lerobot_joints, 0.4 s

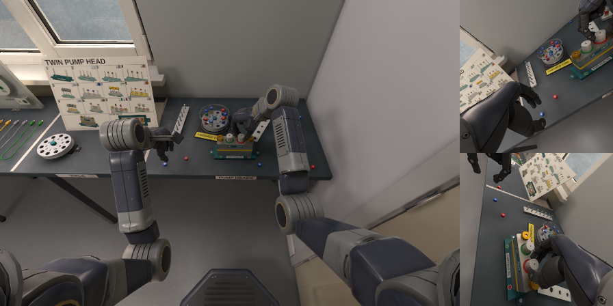R joints -12 46 6 69 21 -87 -41, 602 -44 111, 0 -1 -100, 62 78 -1, 20, tips 14 29 124, 24 65 126, 6 64 125, -10 40 66, -21 39 60. L joints -6 24 11 110 -1 -97 -6, 500 210 133, -1 0 -100, -100 0 1, 29, tips 15 -25 124, 24 -69 125, 6 -69 126, -10 -40 66, -22 -39 60. Torso joints 582. Base. Head 0 52. Camera 110 0 636, 61 0 -79, 0 -100 0
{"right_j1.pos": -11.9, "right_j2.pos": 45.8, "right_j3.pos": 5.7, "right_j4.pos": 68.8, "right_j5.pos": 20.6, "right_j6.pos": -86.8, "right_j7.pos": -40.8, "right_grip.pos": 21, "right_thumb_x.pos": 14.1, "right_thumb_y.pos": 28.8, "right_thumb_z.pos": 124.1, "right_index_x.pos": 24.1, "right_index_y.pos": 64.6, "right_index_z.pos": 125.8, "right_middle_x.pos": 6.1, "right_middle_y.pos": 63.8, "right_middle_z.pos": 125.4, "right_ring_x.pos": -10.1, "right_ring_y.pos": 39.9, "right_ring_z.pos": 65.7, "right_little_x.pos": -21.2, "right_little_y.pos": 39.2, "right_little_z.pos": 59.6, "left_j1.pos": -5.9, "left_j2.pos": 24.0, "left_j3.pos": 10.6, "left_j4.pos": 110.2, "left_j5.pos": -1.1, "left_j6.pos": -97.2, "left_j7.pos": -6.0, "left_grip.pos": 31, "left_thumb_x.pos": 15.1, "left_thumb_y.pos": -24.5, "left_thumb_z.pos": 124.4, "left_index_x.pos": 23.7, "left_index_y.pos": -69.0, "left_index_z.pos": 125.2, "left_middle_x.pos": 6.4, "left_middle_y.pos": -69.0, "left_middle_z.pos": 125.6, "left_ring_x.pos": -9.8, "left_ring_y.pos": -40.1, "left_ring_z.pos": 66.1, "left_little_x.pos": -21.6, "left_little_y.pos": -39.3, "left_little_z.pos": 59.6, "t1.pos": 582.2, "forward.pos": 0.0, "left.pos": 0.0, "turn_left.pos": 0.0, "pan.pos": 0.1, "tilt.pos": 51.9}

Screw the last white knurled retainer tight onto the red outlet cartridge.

{"right_j1.pos": -19.4, "right_j2.pos": 40.5, "right_j3.pos": 5.3, "right_j4.pos": 78.0, "right_j5.pos": -1.5, "right_j6.pos": -81.7, "right_j7.pos": -3.9, "right_grip.pos": 4, "right_thumb_x.pos": 16.0, "right_thumb_y.pos": 38.3, "right_thumb_z.pos": 121.5, "right_index_x.pos": 22.9, "right_index_y.pos": 59.4, "right_index_z.pos": 124.1, "right_middle_x.pos": 6.2, "right_middle_y.pos": 59.1, "right_middle_z.pos": 123.8, "right_ring_x.pos": -10.3, "right_ring_y.pos": 40.0, "right_ring_z.pos": 63.0, "right_little_x.pos": -20.4, "right_little_y.pos": 39.1, "right_little_z.pos": 56.8, "left_j1.pos": -6.0, "left_j2.pos": 24.0, "left_j3.pos": 10.6, "left_j4.pos": 110.2, "left_j5.pos": -1.2, "left_j6.pos": -97.2, "left_j7.pos": -6.0, "left_grip.pos": 31, "left_thumb_x.pos": 15.1, "left_thumb_y.pos": -24.4, "left_thumb_z.pos": 124.4, "left_index_x.pos": 23.6, "left_index_y.pos": -68.3, "left_index_z.pos": 125.2, "left_middle_x.pos": 6.3, "left_middle_y.pos": -68.2, "left_middle_z.pos": 125.6, "left_ring_x.pos": -9.9, "left_ring_y.pos": -40.1, "left_ring_z.pos": 66.2, "left_little_x.pos": -21.4, "left_little_y.pos": -39.4, "left_little_z.pos": 59.7, "t1.pos": 582.2, "forward.pos": 0.0, "left.pos": 0.0, "turn_left.pos": 0.0, "pan.pos": 0.1, "tilt.pos": 51.9}
